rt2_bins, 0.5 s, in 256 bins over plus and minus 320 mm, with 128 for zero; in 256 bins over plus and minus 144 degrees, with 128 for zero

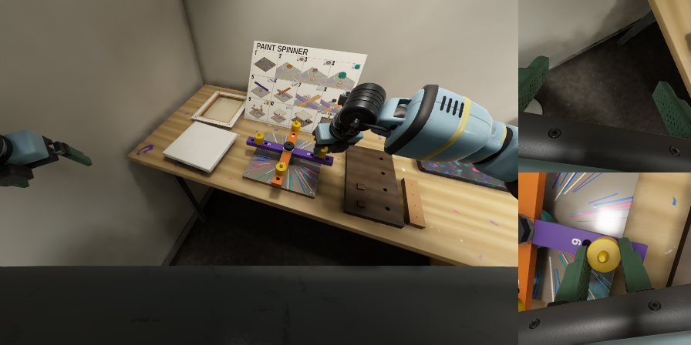R 557 -202 103, 35 4 -94, 9 -100 -1, 30. L 404 461 191, 38 22 -90, 51 -86 0, 110. Base. Head 0 53. Camera 163 0 505, 60 0 -80, 0 -100 0

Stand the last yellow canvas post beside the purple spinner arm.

0 128 128 123 128 128 128 255 128 128 128 128 128 128 0 128 128 128 128 128
